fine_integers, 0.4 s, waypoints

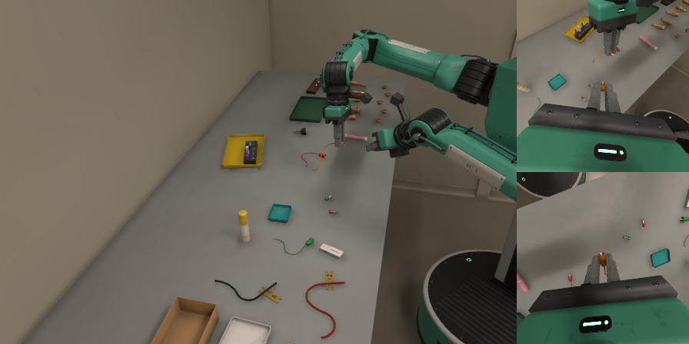R 486 -408 149, 8 17 -98, 87 47 15, 13. L 518 -246 216, -2 -79 -61, -97 17 -19, 9. Camera 1309 458 832, -43 -71 -55, -83 55 -7
48642,-40797,14948,-15716,-26778,-2930,1300,51821,-24553,21595,14569,-19153,9301,930

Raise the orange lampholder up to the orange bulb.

50751,-34290,16549,-19383,-21182,-7575,5,51816,-24552,21603,14489,-19138,9422,34
